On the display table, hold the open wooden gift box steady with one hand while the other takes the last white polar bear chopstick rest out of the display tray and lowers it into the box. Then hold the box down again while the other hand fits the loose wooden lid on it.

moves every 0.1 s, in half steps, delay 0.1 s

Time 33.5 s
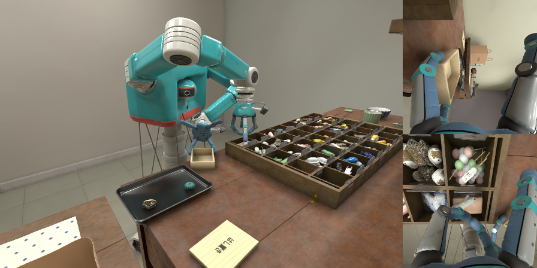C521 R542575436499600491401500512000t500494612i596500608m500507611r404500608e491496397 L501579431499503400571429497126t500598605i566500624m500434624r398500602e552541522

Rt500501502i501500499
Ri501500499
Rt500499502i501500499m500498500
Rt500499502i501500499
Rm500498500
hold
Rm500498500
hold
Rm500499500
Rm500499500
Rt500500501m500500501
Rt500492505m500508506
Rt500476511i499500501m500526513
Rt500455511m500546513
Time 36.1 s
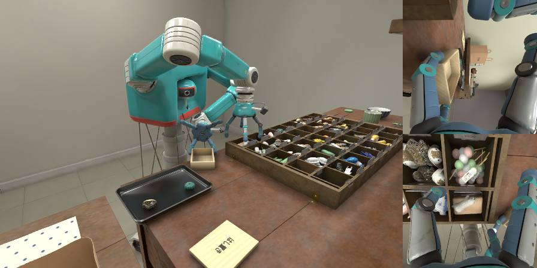C521 R542575436499600491401500512107t500440623i597500608m500560624r404500608e491496397 L501579431499503400571429497126t500598605i566500624m500434624r398500602e552541522

Rt500505500m500489500
Rt500505500m500488500
Rt500507500m500489500
Rt500508500m500488500
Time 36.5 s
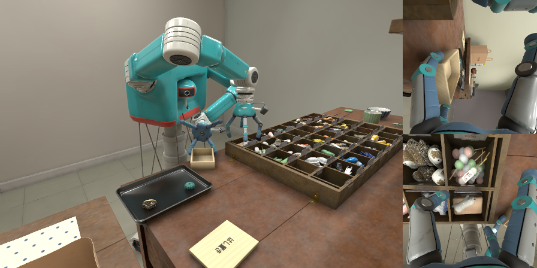C521 R542575436499600491401500512089t500446623i597500608m500549623r404500608e491496397 L501579431499503400571429497126t500598605i566500624m500434624r398500602e552541522

Rt500508500m500488500
Rt500508500m500488500
Rt500507500m500488500
Rt500511500m500487500
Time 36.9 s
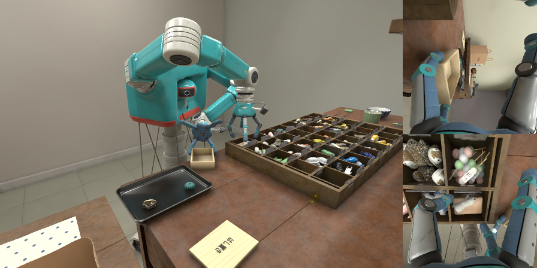C521 R542575436499600491401500512066t500456623i597500608m500535623r404500608e491496397 L501579431499503400571429497126t500598605i566500624m500434624r398500602e552541522

Rt500512500m500487500
Rt500512500m500487500
Rt500512500
Rt500512500m500494499
